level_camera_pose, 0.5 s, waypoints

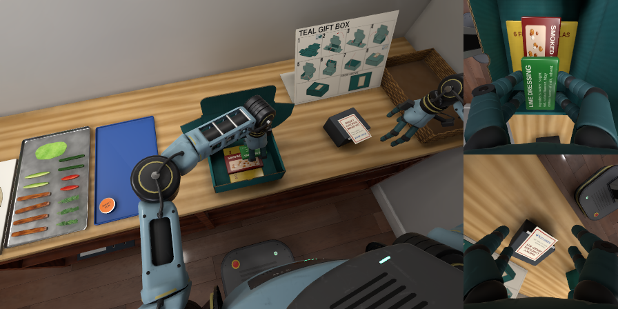R 533 659 398, -13 99 6, -46 -1 -89, 90, tips 18 -53 131, 19 52 131, -19 53 131, -19 -53 131. L 61 702 344, 0 100 0, -22 0 97, 44, tips 19 29 130, 19 -31 131, -19 -31 131, -19 30 131. Base. Camera 1681, -2 91 42, 100 2 0
R633665349487599506454499411090t500500500i500500500m500500500r500500500 L515676336500600500478500597044t500500500i500500500m500500500r500500500 B500500500

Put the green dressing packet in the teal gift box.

L515687336500600500478500597029t500492498i500516496m500516496r500484496
